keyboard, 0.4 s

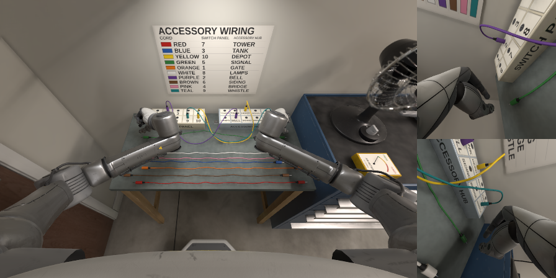R 342 622 504, 67 74 1, -1 0 100, 5, tips 16 35 134, 17 65 136, 7 47 80, -11 44 71. L -302 620 505, -67 74 -4, 26 18 -95, 5, tips 16 -35 135, 17 -66 136, 7 -47 80, -11 -44 71. Base. Head 0 54. Camera 703, 0 81 58, 100 0 0

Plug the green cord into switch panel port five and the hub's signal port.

R> f15 s1 l11 L> a2 f16 k8 e9 j11 x1
